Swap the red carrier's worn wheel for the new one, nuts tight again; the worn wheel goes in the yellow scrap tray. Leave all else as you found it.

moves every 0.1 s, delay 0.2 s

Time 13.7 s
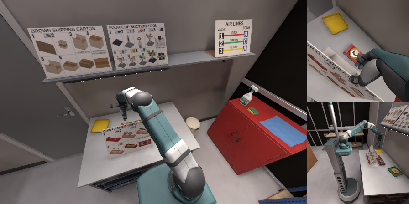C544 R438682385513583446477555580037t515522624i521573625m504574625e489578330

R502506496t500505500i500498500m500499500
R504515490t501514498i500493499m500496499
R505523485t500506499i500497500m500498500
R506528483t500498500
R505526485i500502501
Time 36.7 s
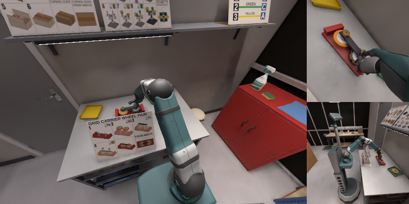C544 R465671400513596474457529586000t533578595i529610622m505540564e506561326

R462503509500495500500
R467502507500496500500
R471500504500496500500
R476500497501497500500
R481500489501497501500
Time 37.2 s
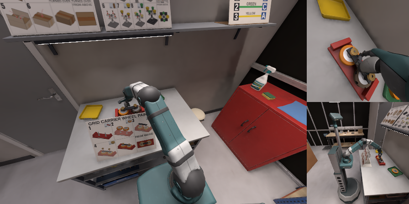C544 R445673405516595475449530581000t533578595i529610622m505540564e496573330

R490500480500497500500i503499500
R501500476500497500500i503497501
R512500479500499500500
R519499485500501500500
R522499498499503500500i497493503
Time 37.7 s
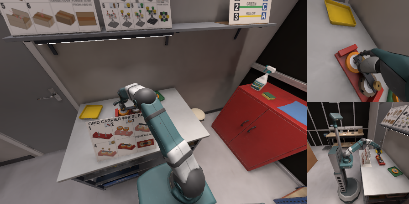C544 R438673399517596476444529578000t533578595i531617618m505540564e493572328

R521500510499504500500i497494502
R513500520500504500500i497496501
R502500525500503500500i497499500
R488500521500501500500i499502499
R477500511500498500500
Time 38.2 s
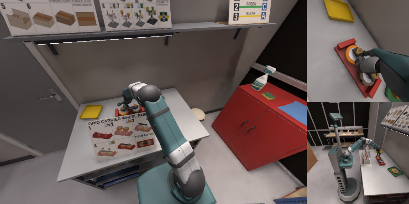C544 R445673398516596476447529580000t533578595i530607622m505540564e497569328

R477500496500496500500i501505499
R482500482500495500500i503505499
R496499473
R511499473i503496501
R523500485500502500500i501495502
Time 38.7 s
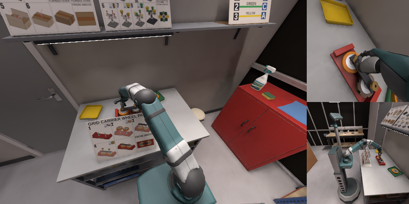C544 R437672403517596476445529578000t533578595i526615620m505540564e493575329

R527500501500504500500i498495502
R520500518500505500500i495496502
R509500528499504500500i494498501
R492501526i495503500
R478501516500499500500i498505499
